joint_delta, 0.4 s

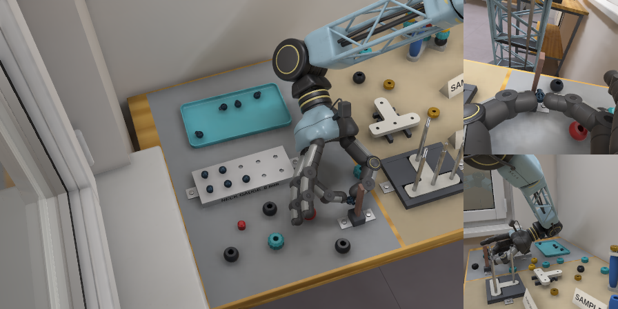R joints 14 73 50 89 -16 100 -57, 502 208 830, -92 -8 -39, -14 98 15, 7, tips 0 -17 158, 30 94 176, 0 13 160, -30 94 176. Torso joints 447. Base. Camera -47 462 1715, 62 -6 -78, -19 -98 -8

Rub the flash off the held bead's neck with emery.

R508466514514522515507493t500509494i500500500m500484491r500500500 B500500500
